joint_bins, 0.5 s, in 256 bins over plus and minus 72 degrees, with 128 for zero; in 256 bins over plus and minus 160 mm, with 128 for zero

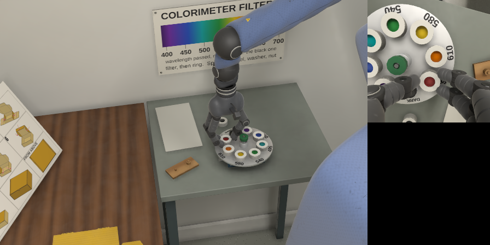R joints 109 20 -112 112 -70 11 100, 675 -4 72, 0 0 -100, 17 98 0, 27, tips 0 -26 176, 15 23 177, -15 24 178. Torso joints 651. Camera -438 681 1226, 69 -33 -64, -47 -88 -5

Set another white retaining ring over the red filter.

128 128 128 128 128 128 127 51 128 119 130 128 134 129 128 134 129 128
